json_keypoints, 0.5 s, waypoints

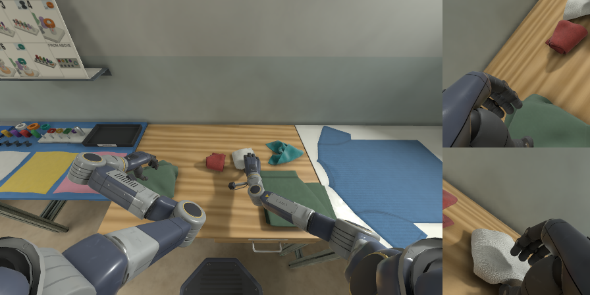R 600 -132 152, 61 -1 -79, 79 -1 61, 41, tips 15 19 125, 21 74 125, 4 75 125, -12 75 121, -27 76 110. L 459 291 294, 8 -3 -100, -90 42 -8, 40, tips 15 -19 124, 21 -74 126, 4 -74 125, -13 -75 122, -27 -77 109. Base. Head 0 49. Camera 112 0 846, 66 0 -75, 0 -100 0
{"right": {"points": [526.9, -131.3, 246.6, 576.5, -132.1, 133.2, 624.3, -132.4, 170.3], "thumb": [14.7, 18.8, 124.9], "index": [20.7, 74.1, 124.9], "middle": [4.2, 74.5, 124.9], "ring": [-12.3, 75.2, 121.5], "little": [-27.4, 76.3, 109.5]}, "left": {"points": [449.8, 294.6, 413.7, 431.9, 303.4, 291.6, 486.0, 277.9, 296.6], "thumb": [15.1, -19.2, 124.4], "index": [20.9, -73.9, 125.5], "middle": [3.7, -74.5, 125.5], "ring": [-12.6, -75.1, 121.6], "little": [-27.5, -77.0, 109.2]}, "base": [0.0, 0.0, 0.000], "head": [0.002, 0.852]}

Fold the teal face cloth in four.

{"right": {"points": [487.2, -134.6, 286.4, 530.2, -135.3, 170.3, 580.1, -135.7, 204.7], "thumb": [14.6, 18.1, 124.0], "index": [20.7, 73.9, 124.9], "middle": [3.7, 74.9, 125.3], "ring": [-12.3, 75.3, 121.5], "little": [-28.0, 76.2, 109.5]}, "left": {"points": [449.6, 294.6, 413.8, 431.8, 303.4, 291.7, 485.9, 277.9, 296.7], "thumb": [15.2, -19.0, 124.5], "index": [20.9, -74.0, 125.5], "middle": [3.8, -74.0, 125.4], "ring": [-12.6, -75.2, 121.5], "little": [-27.5, -77.2, 109.2]}, "base": [-0.2, -0.1, 0.000], "head": [0.001, 0.852]}
